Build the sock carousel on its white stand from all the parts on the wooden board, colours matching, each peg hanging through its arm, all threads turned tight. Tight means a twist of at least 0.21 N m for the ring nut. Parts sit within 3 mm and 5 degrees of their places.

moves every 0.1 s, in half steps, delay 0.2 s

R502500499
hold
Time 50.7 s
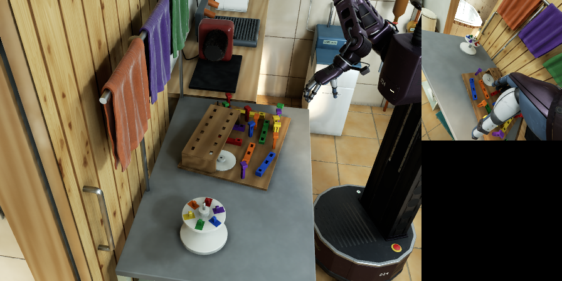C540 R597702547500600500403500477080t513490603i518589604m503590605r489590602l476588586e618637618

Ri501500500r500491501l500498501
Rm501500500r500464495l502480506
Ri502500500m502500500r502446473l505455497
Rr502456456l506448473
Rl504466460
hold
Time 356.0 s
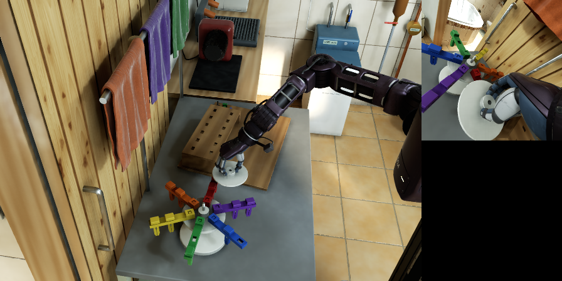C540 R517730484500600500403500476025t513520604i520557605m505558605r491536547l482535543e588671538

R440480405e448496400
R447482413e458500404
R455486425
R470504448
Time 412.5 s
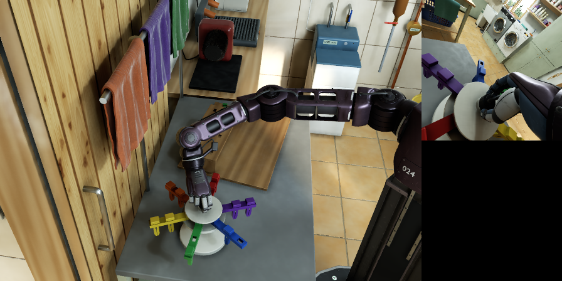C540 R498735456500600500533500406026t513519604i520558605m506558605r492533556l482533550e547677502

R503498501502512499500t500505499i500497499m500499499
R501498502503548501500t501512498i499494499m499497499r500500498l500500498
R501496502501584502500t501515497i499493498m499495498
R504496502499600503500t502512497r500500497l501500498
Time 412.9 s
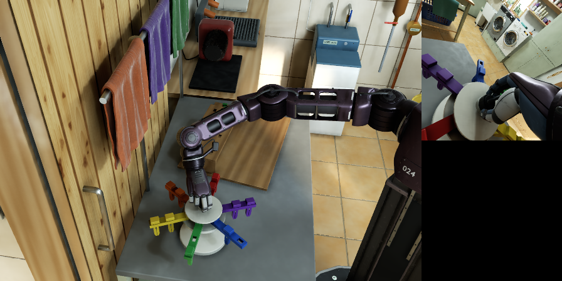C540 R497735456500600501522501402024t512520604i520557605m506556605r492533555l482533550e548677505

R504496500498600501500t502513497i499491498m500493498l501501498
R503496498498594501500t503513496i499490497m500493497r500500498
R503496498498588501500r500500498l500500498
R505496497498584501500t504514496r500500498l500500498e506484517
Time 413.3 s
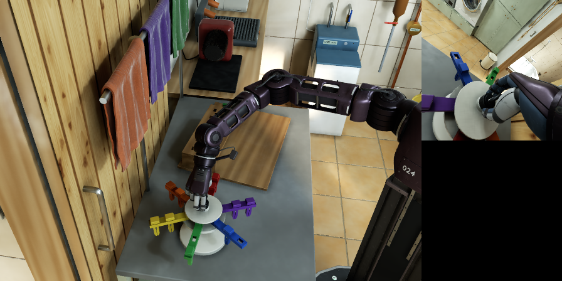C540 R497735457500600502465502406022t511522604i520557605m505556605r492533553l483533547e552674518

R505496497498582501500m500494498r500500498
R502496496498584501500
R502496496501592502500t505515496i498492498r500500498l500500498
R502496496501602502500
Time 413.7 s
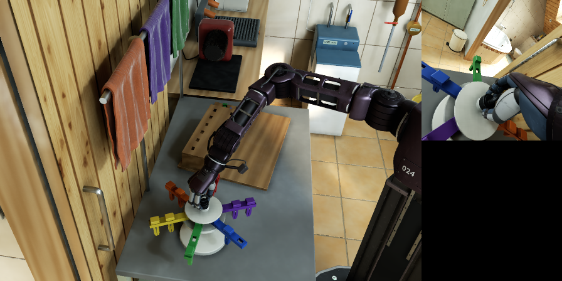C540 R498735457501600501420501440022t510521604i521556605m505555604r492533550l482533545e555671522

R501496494501608502500
R500496496499608503500
R501496494501604502500t506515496r500501499l500501499e470490422
R501498494500596500500
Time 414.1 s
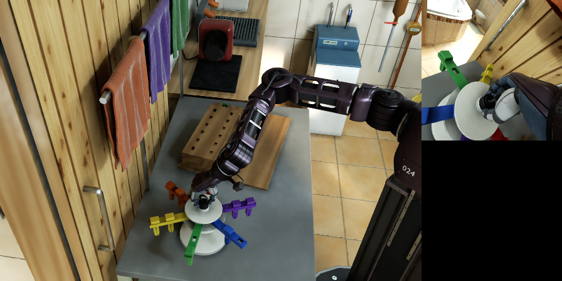C540 R498735457501600500401500512022t510521604i520556605m505555604r492533549l482533543e550672513

R501498494502596499500
R501498494502600499500e480418368
R498494497504588502500t504508499i499495499m500497499e492424379
R498494497502552503500t500501500i500499500m500499500
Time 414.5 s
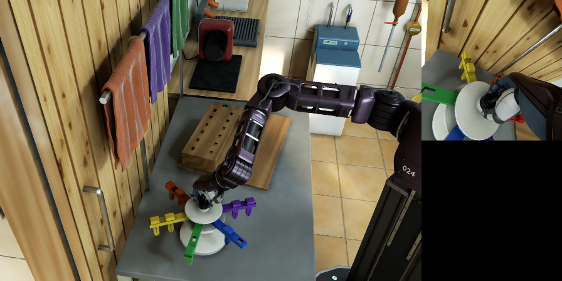C540 R498736457501600500423501563022t510521604i520557605m505555604r492534548l482534543e546668501

R498496497501520502500t500498500i500502500m500501500
Rt501496500i500504500m500503500
Rt502494500i500506500m500507500r500500502l500500501
Rt504495500i500505500m501508500r500499503l501498502
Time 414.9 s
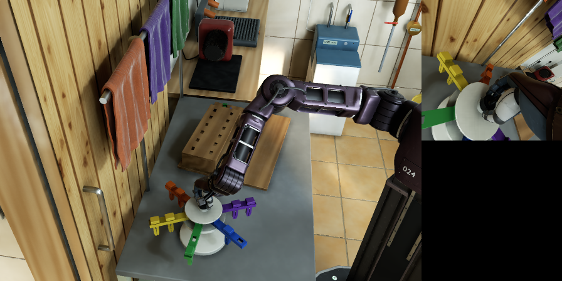C540 R498735457499600500446499584026t508519604i520557605m505557605r492534548l482534543e545659486

Rt503497500m501505500l500499504
Rt502500500i500502500r500500505
R503498501500482500500l500500502
R503498501500444500500l500500503
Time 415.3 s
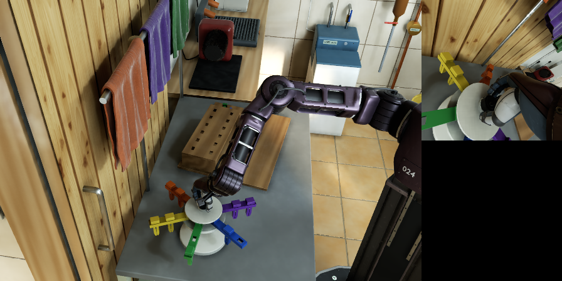C540 R497735456500600501446499584037t512514604i520563605m505564605r492533551l482533546e545659485

R503498501499410498500r500500502
R506498501499396498500e513518606
R504500500499392498500l500500501e519544616
R503498501500392500500l501500501e527558618
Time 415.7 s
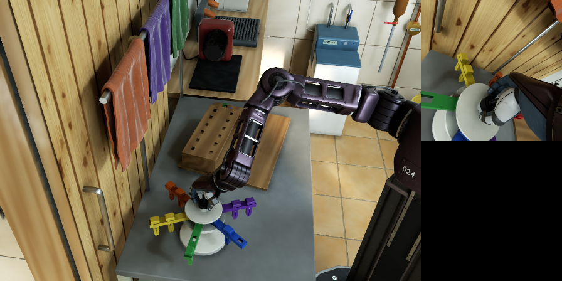C540 R497735456500600501417500556037t512515604i520564605m506564605r492534555l482533549e546657492

R500498500500392500500
R501496502500392500500
R502498499498398501500
R502498499497406499500
